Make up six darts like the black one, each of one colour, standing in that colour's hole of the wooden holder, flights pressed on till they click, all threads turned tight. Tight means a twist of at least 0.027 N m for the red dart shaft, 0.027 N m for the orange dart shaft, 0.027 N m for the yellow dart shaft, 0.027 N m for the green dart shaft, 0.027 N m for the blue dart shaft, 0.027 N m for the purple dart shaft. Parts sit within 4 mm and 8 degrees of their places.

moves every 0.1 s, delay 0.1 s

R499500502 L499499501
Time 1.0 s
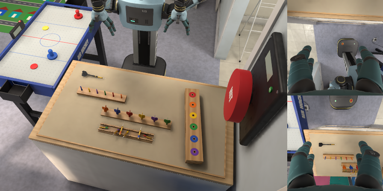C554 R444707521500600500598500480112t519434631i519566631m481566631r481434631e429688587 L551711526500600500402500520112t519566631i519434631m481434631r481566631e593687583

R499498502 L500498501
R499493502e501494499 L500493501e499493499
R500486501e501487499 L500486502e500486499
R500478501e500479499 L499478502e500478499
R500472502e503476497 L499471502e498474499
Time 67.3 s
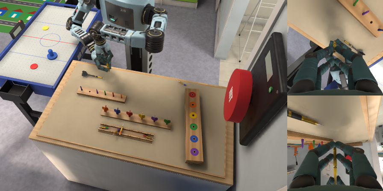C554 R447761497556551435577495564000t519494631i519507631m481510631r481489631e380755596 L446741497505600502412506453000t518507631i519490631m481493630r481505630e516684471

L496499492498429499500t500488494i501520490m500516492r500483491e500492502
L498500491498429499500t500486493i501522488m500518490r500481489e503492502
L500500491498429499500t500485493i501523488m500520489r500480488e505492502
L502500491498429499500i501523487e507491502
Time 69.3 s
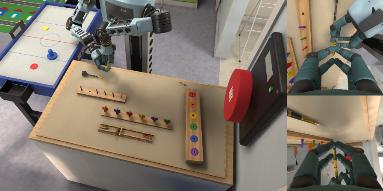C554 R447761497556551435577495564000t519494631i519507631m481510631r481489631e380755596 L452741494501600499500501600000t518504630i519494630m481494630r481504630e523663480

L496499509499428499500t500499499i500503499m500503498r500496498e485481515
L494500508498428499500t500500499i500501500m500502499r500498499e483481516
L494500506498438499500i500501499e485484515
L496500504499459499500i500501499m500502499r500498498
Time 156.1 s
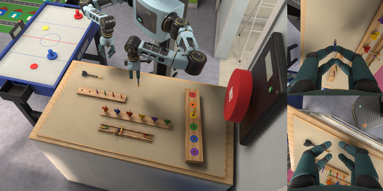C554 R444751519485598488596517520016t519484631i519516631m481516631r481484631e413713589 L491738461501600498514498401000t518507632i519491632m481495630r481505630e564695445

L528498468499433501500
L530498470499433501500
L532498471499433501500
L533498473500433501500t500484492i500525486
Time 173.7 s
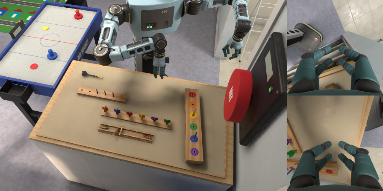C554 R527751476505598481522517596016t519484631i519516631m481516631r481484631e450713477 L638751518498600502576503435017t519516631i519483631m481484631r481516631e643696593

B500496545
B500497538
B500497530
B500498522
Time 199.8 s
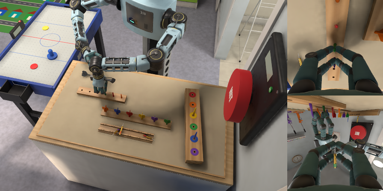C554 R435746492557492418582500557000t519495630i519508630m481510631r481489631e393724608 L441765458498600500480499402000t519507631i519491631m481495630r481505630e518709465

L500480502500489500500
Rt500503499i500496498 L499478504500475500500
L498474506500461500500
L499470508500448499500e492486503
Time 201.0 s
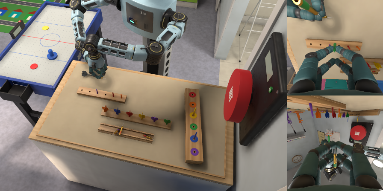C554 R435746492557492418582500557000t519495630i519508631m481510631r481489631e393724608 L441738467501600496600498492000t519507631i519491631m481495630r481505630e516698466

L505475522498433501500e499472503
L505476524497433501500e497471505
Rt500502499i500497498 L504477526497432502500e496477506
L502478528497432502500e496476508
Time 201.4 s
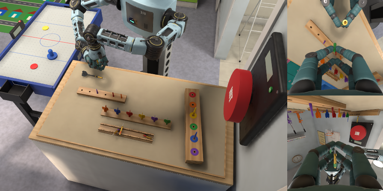C554 R435746492557492418582500557000t519495630i519508631m481510631r481489631e393724608 L442730475503600495576501565000t519507631i519491631m481495630r481505630e515690467

L500479529496432503500e494476510
Ri500497499 L498481530496433503500e489477513
L496482531496433503500e486482515
L494483530496433503500e485484517
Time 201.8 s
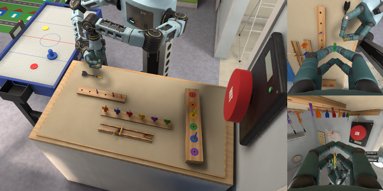C554 R435746492557492418582500557000t519495630i519508630m481510631r481489631e393724608 L442723485505600493506506600000t519507631i519491631m481495630r481505630e513682470

L493485529495434503500e486478520
L492489526495439503500e487477521
L492493522496448503500e490475521
L495498515497463503500e492482516
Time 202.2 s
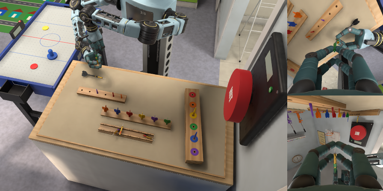C554 R435746492557492418582500557000t519495630i519508630m481510631r481489631e393724608 L439718494507599492436511576000t519507631i519491631m481495630r481505630e509675476

L497501508498477502500
L500502503499489501500
hold
hold
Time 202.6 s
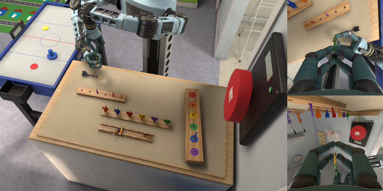C554 R435746492557492418582500557000t519495630i519508630m481510631r481489631e393724608 L438719497507599492418511556000t519507631i519491631m481495630r481505630e507670480

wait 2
L501500500500499500500
L500501499500498500500
L500503499500497500500
Ri500496499 L499504499501496500500
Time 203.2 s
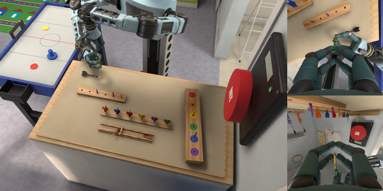C554 R435746492557492418582500557000t519495630i519508630m481510631r481489631e393724608 L437719497508599492417511554000t519507631i519491631m481495630r481505630e507670480

L500504499
L500503499500497500500
hold
hold
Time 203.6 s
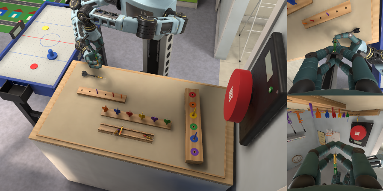C554 R435746492557492418582500557000t519495630i519508631m481510631r481489631e393724608 L437720497508599493415511551000t519507631i519491631m481495630r481505630e506671481

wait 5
L501500500
L501501500501500501500
L501502500
L502503500
L502503500500500500500
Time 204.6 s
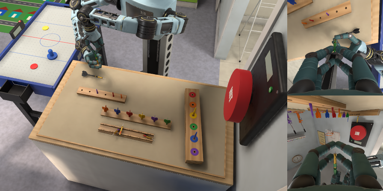C554 R435746492557492418582500557000t519495630i519508631m481510631r481489631e393724608 L436721497508599493414510551000t519507631i519491631m481495630r481505630e506672480

L503503500500504500500
L505501498501523498500
L507500495502546497500i500524487
L509499492503562496500e505506492
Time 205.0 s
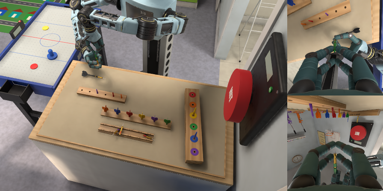C554 R435746492556492418582500557000t519495630i519508631m481510631r481489631e393724608 L437722496508599493418510557000t519507631i519491631m481495630r481505630e507672480

L508499491503569495500e506506492
Ri500497498 L506499490503571495500e505506493
L504499490504571495500e504507493
L501500489504571495500e503508494
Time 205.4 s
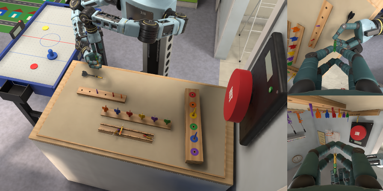C554 R435746492556492418582500557000t519495630i519508631m481510631r481489631e393724608 L439721493507599491481510598000t519507631i519491631m481495630r481505630e508674477

Ri500497499 L500500489504571495500e501508495
L497500489503571495500e499508497
L495499491503571495500e497508499
Rt500507497i500489495m500487494r500513495 L493500493503571496500e494507501
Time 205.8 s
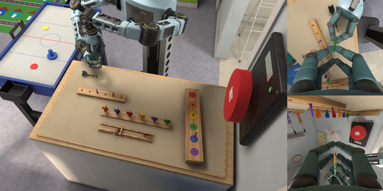C554 R435746492556492418582500557000t519495630i519508630m481510631r481489631e393724608 L438721489505599491561505579000t519507631i519491631m481495630r481505630e509677475

Rt500513493i500480489m500478488r500521489 L492500495503571496500e494507502
Rt500515493i500478488m500476487r500523488 L491500497503571496500e493508503
Rt500514493 L490501499503572495500e491507506
L490501502503572495500e490507507
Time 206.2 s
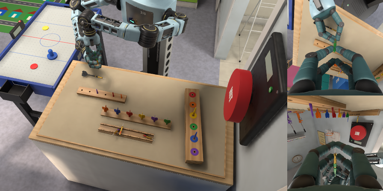C554 R435746492556492418582500557000t519496630i519507630m481509631r481490631e393724608 L435721487502600492600499508000t519507631i519491631m481495630r481505630e508679475

L491501505503572495500e489505508
L492501507503571496500e491505507
L494501508503571496500e491505507
L496501509503571496500e491504507
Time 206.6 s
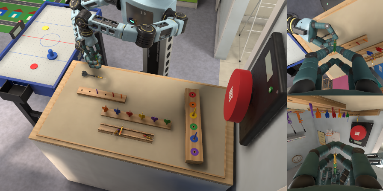C554 R435746492556492418582500557000t519497630i519507630m481509631r481490631e393724608 L431722489502600494571494430000t519507631i519491631m481495630r481505630e505681478

L497501511503571495500e492504508
L499501512503571495500e493505507
L502501512503571495500e495504505
L505500511504571495500e497503503
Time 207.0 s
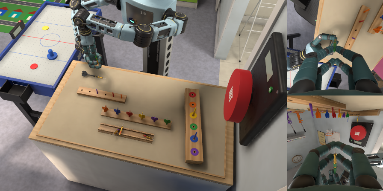C554 R435746492556492418582500557000t519497630i519507630m481509631r481490631e393724608 L430722492503600496495496400000t519507631i519491631m481495630r481505630e502682480

L507500510504571496500e499503500
L509500509504572496500e502496499
L510500508503571496500e504495498
L512500506503571495500e505496497
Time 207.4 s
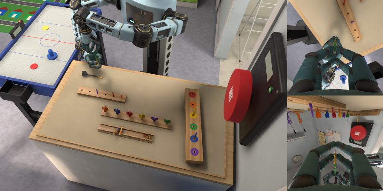C554 R435746492556492418582500557000t519497630i519507630m481509631r481490631e393724608 L431722495506600496422502437000t519507631i519491631m481495630r481505630e501683480

L512500504503567495500e504500496
L509499501503548497500
hold
L503500500
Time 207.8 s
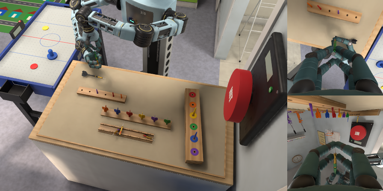C554 R435746492557492418582500557000t519497630i519507630m481509631r481490631e393724608 L435722497508600494401508509000t519507631i519491631m481495630r481505630e503681479

L502500501500502500500
hold
hold
Rt500511494i500481490m500479489r500520489
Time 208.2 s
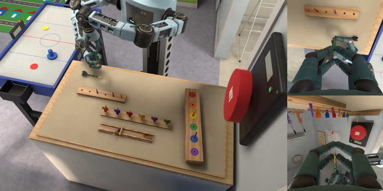C554 R435746492557492418582500557000t519497630i519507630m481509631r481490631e393724608 L435722497507600494402508517000t519507631i519491631m481495630r481505630e503682479

Rt500502498i500492496m500490495r500510495
Rt500491500i500504500m500502499r500498499
Rt500488501i500509501m500507500r500494500
Rm500507500r500494500
Rm500506501r500495501
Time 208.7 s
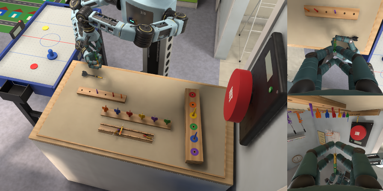C554 R435746492557492418582500557004t519489630i519509630m481512630r481488630e393724608 L435722497507600494402508517000t519507631i519491631m481495630r481505630e503682479

Rm500502501r500498501
hold
hold
hold
R499500504 L504498497
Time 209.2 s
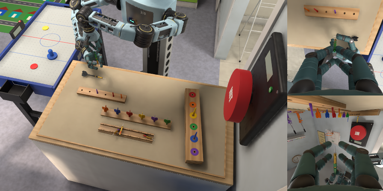C554 R435746492557492418582500557015t519484631i519516631m481516631r481484631e393724608 L435722497507600495402508517000t519507631i519491631m481495630r481505630e503682479

R494500511 L508496491
R490500514 L511494487500497500500
R488498513 L512494487499492500500
R486494510 L512494487499481501500
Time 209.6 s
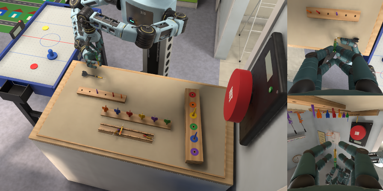C554 R432746495556492418582500557016t519484631i519516631m481516631r481484631e393722610 L437721494508600495401508515000t519507631i519491631m481495630r481505630e505682477

R481491509 L514495486498467502500e514495490
R479489509 L517494482497453503500e521486489
R480489508 L520494478496442503500e522484489
R485491505 L522494476496436503500e524487488
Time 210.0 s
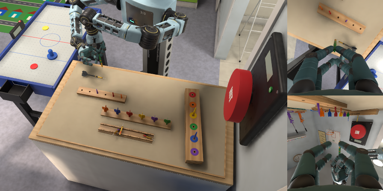C554 R426744498557492418582500557016t519484631i519516631m481516631r481484631e393718613 L441719488507600495403506474000t519507631i519491631m481495630r481505630e510680473

L524494474496434503500e525492487
R498497501 L525495472496433503500e527493487
L527495470496433503500e529494487
L529496469496433503500e531493488
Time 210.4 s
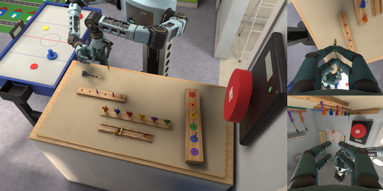C554 R423742499557492418582500557016t519484631i519516631m481516631r481484631e393716615 L449718479506600496449500414000t519507631i519491631m481495630r481505630e519676469

L532497469497433503500
L534497469497433503500
L537497469497432503500
L539498469497432502500e538496492
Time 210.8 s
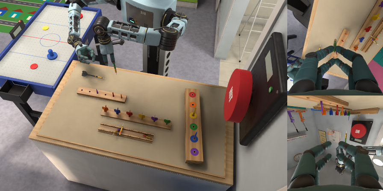C554 R423742499557492418582500557016t519484631i519516631m481516631r481484631e393716615 L459717468505600497526495404000t519507631i519491631m481495630r481505630e530674464

L541499470497433502500e540495494
L543499472497433502500e541496496
L545499473497433502500e542499497
L546500475498433502500e542501499
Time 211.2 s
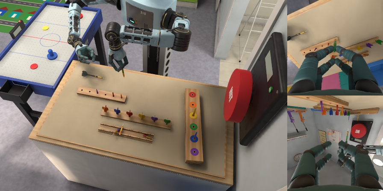C554 R423742499557492418582500557016t519484631i519516631m481516631r481484631e393716615 L473716458505600497588495452000t519507631i519491631m481495630r481505630e544673461

L547500476498433502500e542502501
L547501478498432501500e541503503
L547501480498432501500e540504505
L547502482498433501500e539506506
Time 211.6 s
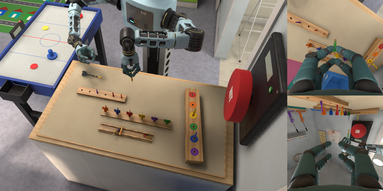C554 R423742499557492418582500557016t519484631i519516631m481516631r481484631e393716615 L489717449504600498595497530000t519507631i519491631m481495630r481505630e560673461

L546503483498433501500e538507508
L545503484498433501500
L544503485499432501500
L543504485499433501500
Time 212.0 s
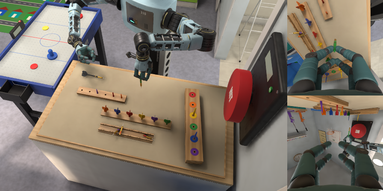C554 R423742499557492418582500557016t519484631i519516631m481516631r481484631e393716615 L504718443503600499545500589000t519507631i519491631m481495630r481505630e574676464

L542505485499433500500
L541506484499433500500e526510511
L540507483499432500500
L539507481499432500500
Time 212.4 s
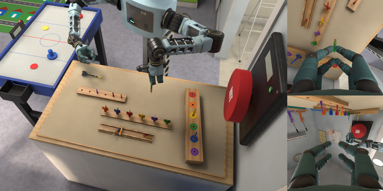C554 R423742499557492418582500557016t519484631i519516631m481516631r481484631e393716615 L518720437502600501468500595000t519507631i519491631m481495630r481505630e584681467

L539509479499433499500
L539510476499433499500
L540511473499433499500
L542513469499433499500
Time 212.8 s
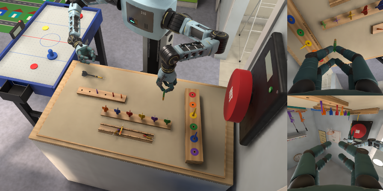C554 R423742499557492418582500557016t519484631i519516631m481516631r481484631e393716615 L531723429501600501410501543000t519507631i519491631m481495630r481505630e592685470

L545515465499434499500
L539513469500446499500
L525508480499467499500
R500500501 L511503492499486499500
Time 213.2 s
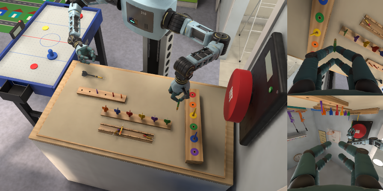C554 R423742499557492418582500557016t519484631i519516631m481516631r481484631e393716615 L545728418500600503404501472000t519507631i519491631m481495630r481505630e595689472

hold
hold
hold
hold
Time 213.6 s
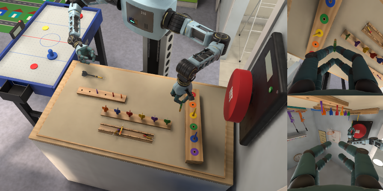C554 R423742499557492418582500557016t519484631i519516631m481516631r481484631e393716615 L547728417501600502406502466000t519507631i519491631m481495630r481505630e595690472

hold
L499499502
L498498502
hold
hold
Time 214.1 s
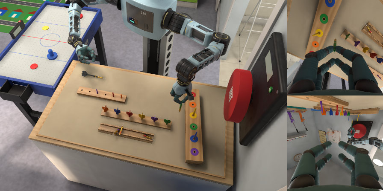C554 R423742499557492418582500557016t519484631i519516631m481516631r481484631e393716615 L546728417501600502406502466000t519507631i519491631m481495630r481505630e595690472

hold
L519507486500483500500
L536515472500466500500
L547522464500459500500
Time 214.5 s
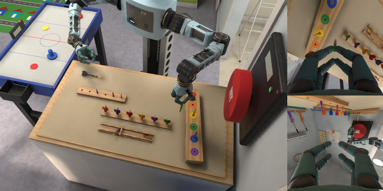C554 R423742499557492418582500557016t519484631i519516631m481516631r481484631e393716615 L549729415501600502410502457000t519507631i519491631m481495630r481505630e595690472

L545524466500464500500e496499497
L533520475500475499500
L521513485499485499500
L510507494t500487494i500525486
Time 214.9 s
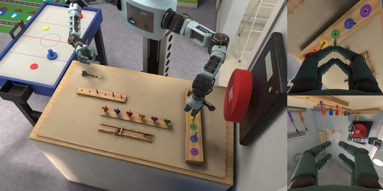C554 R423742499557492418582500557016t519484631i519516631m481516631r481484631e393716615 L563737403500600504433502426000t519507631i519491631m481495630r481505630e594690471

hold
hold
hold
L500499501
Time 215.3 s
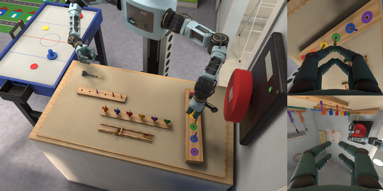C554 R423742499557492418582500557016t519484631i519516631m481516631r481484631e393716615 L564738402500600503436502424000t519507631i519491631m481495630r481505630e594690471

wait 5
R499500502
hold
hold
R500499501
hold
hold
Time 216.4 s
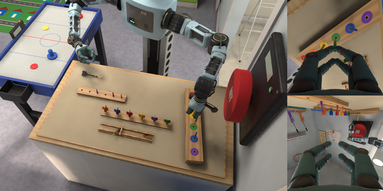C554 R423742499557492418582500557016t519484631i519516631m481516631r481484631e393716615 L564738402500600502435502424000t519507631i519491631m481495630r481505630e594690471

L500500501
L499502500
L499505500
L499509500
L500511500
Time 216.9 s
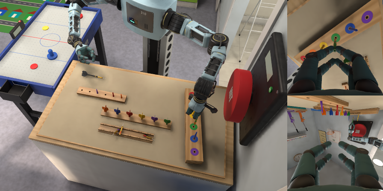C554 R423742499557492418582500557016t519484631i519516631m481516631r481484631e393716615 L564740402500600503435502424000t519507631i519491631m481495630r481505630e594690471

L500512501
L500510501
L500507501
L500504501
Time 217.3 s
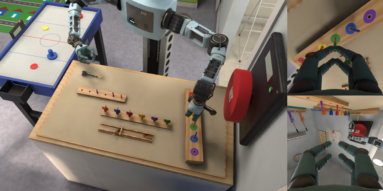C554 R423742499557492418582500557016t519484631i519516631m481516631r481484631e393716615 L564744402500600503435502424000t519507631i519491631m481495630r481505630e594691471

hold
hold
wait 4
L500499502500500501500
L500500502
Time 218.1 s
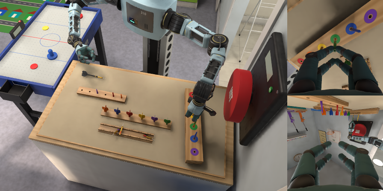C554 R423742499557492418582500557016t519484631i519516631m481516631r481484631e393716615 L564745402500600502435502424000t519507631i519491631m481495630r481505630e594692471

L500502502
L500504501
L500507501
L500510501499500500500
